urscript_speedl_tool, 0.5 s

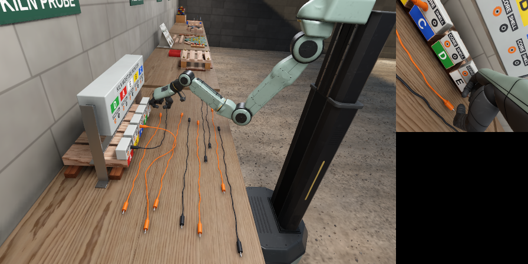R -183 567 1146, -11 92 38, -99 -9 -8, 9, tips 22 36 129, 24 77 131, 8 52 89, -14 48 79. Base. Camera 622, 3 53 85, 100 -6 0

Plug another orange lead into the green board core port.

speedl(in_tool([0.003, 0.008, 0.012, 0.00, -0.18, -0.36]), a=5)
rq_move(235)
set_thumb([0.000, 0.000, 0.000])
set_index([0.000, 0.000, 0.000])
set_middle([0.000, 0.000, 0.000])
set_ring([0.000, 0.000, 0.000])
set_base([0.000, 0.000, 0.000])
